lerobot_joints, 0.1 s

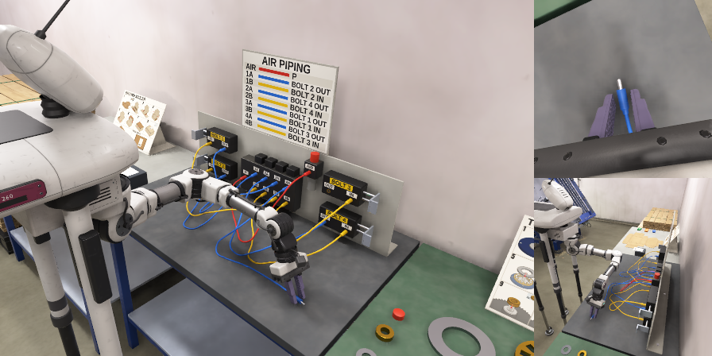R joints -18 82 94 111 -83 -64 6, 587 -382 865, -7 -42 -90, -99 16 0, 23. Torso joints 650. Base. Camera -150 -853 1705, 69 57 -46, 65 -76 4
{"j1.pos": -17.5, "j2.pos": 81.6, "j3.pos": 93.7, "j4.pos": 110.9, "j5.pos": -83.4, "j6.pos": -64.4, "j7.pos": 6.3, "grip.pos": 21, "t1.pos": 649.7, "forward.pos": 0.0, "left.pos": 0.0, "turn_left.pos": 0.0}

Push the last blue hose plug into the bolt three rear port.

{"j1.pos": -17.4, "j2.pos": 81.4, "j3.pos": 93.9, "j4.pos": 110.6, "j5.pos": -83.1, "j6.pos": -64.3, "j7.pos": 6.3, "grip.pos": 0, "t1.pos": 649.5, "forward.pos": 0.0, "left.pos": -0.1, "turn_left.pos": 0.0}
